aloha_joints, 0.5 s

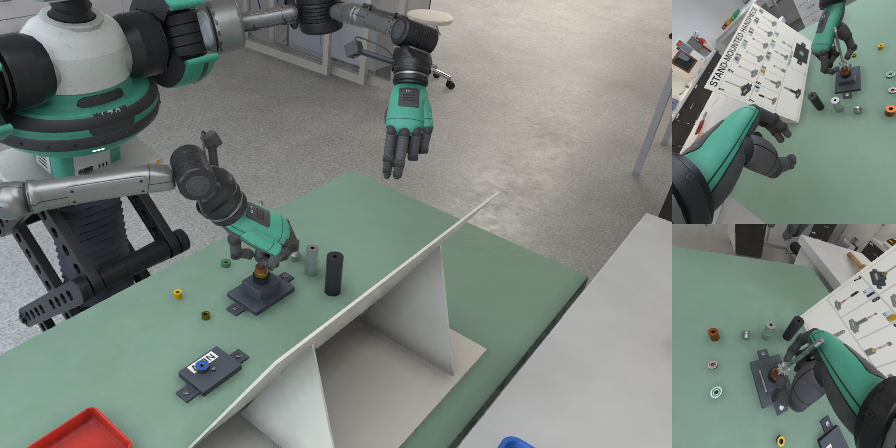R joints 91 37 -85 99 -93 57 -161, 503 12 71, -22 11 -97, 68 73 -7, 14, tips 17 26 108, 17 66 110, 7 44 64, -10 42 57, -22 41 52. L joints 119 63 -103 88 119 -63 -34, 565 263 174, 0 -1 -100, -58 81 -1, 27, tips 15 -26 124, 24 -68 126, 7 -67 125, -10 -40 66, -22 -39 60. Torso joints 220. Base. Camera 1065 -528 656, -51 66 -55, 76 64 6
[2.069, 1.092, -1.793, 1.530, 2.071, -1.101, -0.588, 0.28, 0.015, -0.026, 0.124, 0.024, -0.068, 0.126, 0.007, -0.067, 0.125, -0.010, -0.040, 0.066, -0.022, -0.039, 0.060, 1.596, 0.638, -1.478, 1.726, -1.623, 0.989, -2.805, 0.15, 0.017, 0.026, 0.108, 0.017, 0.066, 0.110, 0.007, 0.044, 0.064, -0.010, 0.042, 0.057, -0.022, 0.041, 0.052, 0.220, 0.000, 0.000, 0.000]

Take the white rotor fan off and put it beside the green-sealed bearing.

[2.069, 1.092, -1.793, 1.529, 2.071, -1.102, -0.588, 0.28, 0.015, -0.026, 0.125, 0.024, -0.068, 0.126, 0.007, -0.067, 0.125, -0.010, -0.040, 0.066, -0.021, -0.039, 0.060, 1.561, 0.694, -1.479, 1.799, -1.703, 0.884, -2.788, 0.17, 0.017, 0.025, 0.106, 0.017, 0.069, 0.108, 0.006, 0.043, 0.073, -0.010, 0.040, 0.064, -0.021, 0.039, 0.058, 0.220, 0.000, 0.000, 0.000]
